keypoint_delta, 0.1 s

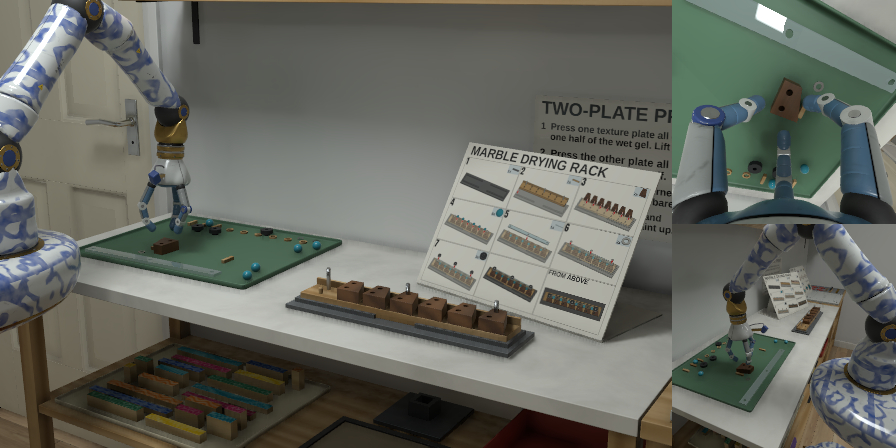R -375 534 2002, -7 99 -10, -76 1 65, 50, tips 0 -33 147, 29 16 146, -29 16 146. Base. Camera 597, 0 26 97, 100 1 0

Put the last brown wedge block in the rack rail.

R493505506505501500496499503t500500500i499500500m500500500 B500500500
